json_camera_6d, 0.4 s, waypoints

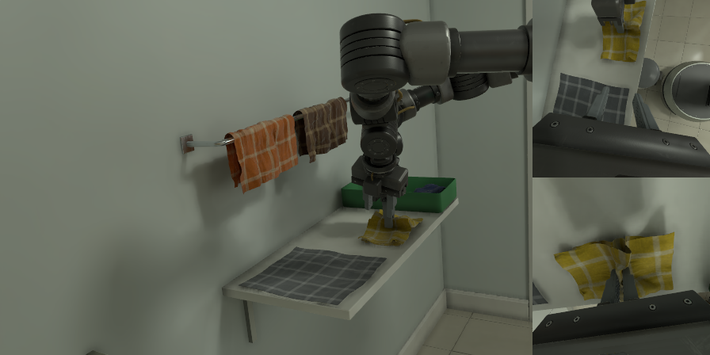R 325 117 1462, 12 96 24, 48 -27 84, 8. L 254 67 1247, 14 73 67, 83 29 -48, 42. Base. Camera 1339, -12 -97 -23
{"right": {"position": [0.325, 0.117, 1.462], "rotation": [-0.871, -0.011, 0.491, 0.476, -0.267, 0.838], "gripper": 0.008}, "left": {"position": [0.254, 0.067, 1.247], "rotation": [0.545, -0.623, 0.560, 0.826, 0.288, -0.484], "gripper": 0.042}, "base": [0.000, 0.000, 0.000]}

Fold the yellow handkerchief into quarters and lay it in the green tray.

{"right": {"position": [0.323, 0.100, 1.459], "rotation": [-0.871, -0.010, 0.492, 0.476, -0.268, 0.837], "gripper": 0.007}, "left": {"position": [0.254, 0.067, 1.247], "rotation": [0.545, -0.623, 0.560, 0.826, 0.288, -0.484], "gripper": 0.042}, "base": [0.000, 0.000, 0.000]}
